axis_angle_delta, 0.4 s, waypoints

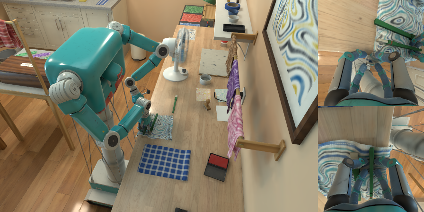R 285 -14 925, 0 1 -100, -71 70 0, 26, tips 0 -20 123, 19 0 123, 0 20 123, -19 0 123. L 231 144 927, 49 -30 -82, 70 -43 57, 30, tips 0 21 123, 22 0 123, 0 -22 123, -22 0 123. Base. Camera 582 -909 2011, -16 71 -69, 98 22 -1

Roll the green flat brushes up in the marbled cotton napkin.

right position: 0.0 0.0 1.2; gripper: 2.6; thumb: 0.0 0.0 0.0; index: 0.0 0.0 0.0; middle: 0.0 0.0 0.0; ring: 0.0 0.0 0.0
left position: -0.6 0.8 0.2; gripper: 3.4; thumb: 0.0 0.2 0.0; index: 0.2 0.0 0.0; middle: 0.0 -0.2 0.0; ring: -0.2 0.0 0.0
base: 0.0 0.0 0.0
